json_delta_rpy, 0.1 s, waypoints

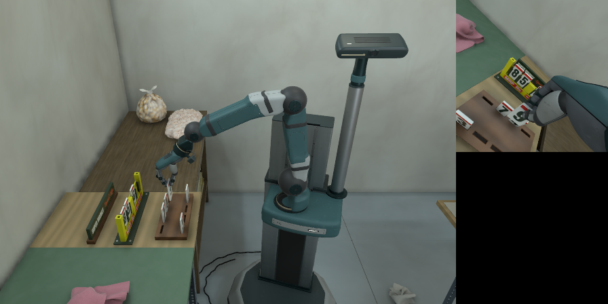R 242 -449 1023, 2 1 -100, 32 -95 0, 1, tips 15 37 124, 21 54 125, 4 54 125. Base. Camera 1177 105 1803, -81 -27 -52, -31 95 -1

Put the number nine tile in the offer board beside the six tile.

{"arm": {"position": {"x": -20.2, "y": -97.4, "z": -1.8}, "rotation": {"roll": -1.3, "pitch": 3.7, "yaw": 0.4}, "grip": 0.00, "thumb": {"thumb_x": -0.1, "thumb_y": 9.8, "thumb_z": -3.0}, "index": {"index_x": 0.3, "index_y": -5.7, "index_z": -1.6}, "middle": {"middle_x": 0.2, "middle_y": -4.2, "middle_z": -1.9}}, "base": {"forward": -0.6, "left": 0.0, "turn_left": 0.0}}
